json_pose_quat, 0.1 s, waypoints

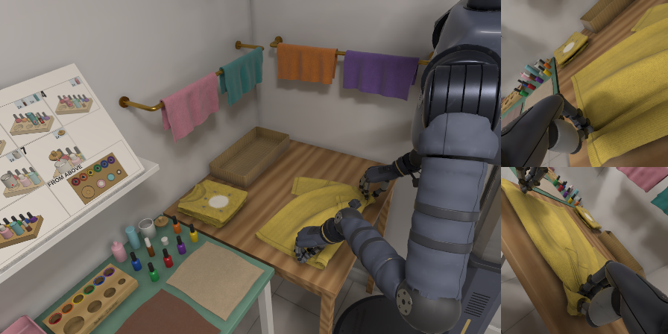R 228 -194 28, 22 -1 -97, 94 28 21, 0, tips 16 36 122, 21 52 125, 3 51 125, -13 56 123, -30 57 111. L 330 134 29, 0 0 -100, -99 13 0, 0, tips 14 -49 120, 22 -49 125, 6 -55 126, -13 -55 123, -30 -57 111. Base. Camera 123 816 858, 40 -71 -58, -89 -44 -8
{"right": {"position": [0.228, -0.194, 0.028], "rotation": [0.092, 0.598, 0.794, 0.064], "gripper": 0.000, "thumb": [0.016, 0.036, 0.122], "index": [0.021, 0.052, 0.125], "middle": [0.003, 0.051, 0.125], "ring": [-0.013, 0.056, 0.123], "little": [-0.030, 0.057, 0.111]}, "left": {"position": [0.330, 0.134, 0.029], "rotation": [0.002, -0.660, 0.751, 0.000], "gripper": 0.000, "thumb": [0.014, -0.049, 0.120], "index": [0.022, -0.049, 0.125], "middle": [0.006, -0.055, 0.126], "ring": [-0.013, -0.055, 0.123], "little": [-0.030, -0.057, 0.111]}, "base": [0.000, 0.000, 0.000]}

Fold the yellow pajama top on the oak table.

{"right": {"position": [0.228, -0.199, 0.030], "gripper": 0.057, "thumb": [0.015, 0.010, 0.125], "index": [0.021, 0.084, 0.125], "middle": [0.004, 0.080, 0.125], "ring": [-0.013, 0.083, 0.122], "little": [-0.028, 0.081, 0.110]}, "left": {"position": [0.333, 0.133, 0.031], "gripper": 0.052, "thumb": [0.015, -0.013, 0.124], "index": [0.022, -0.081, 0.125], "middle": [0.004, -0.079, 0.126], "ring": [-0.012, -0.080, 0.122], "little": [-0.028, -0.083, 0.109]}, "base": [0.000, 0.000, 0.001]}
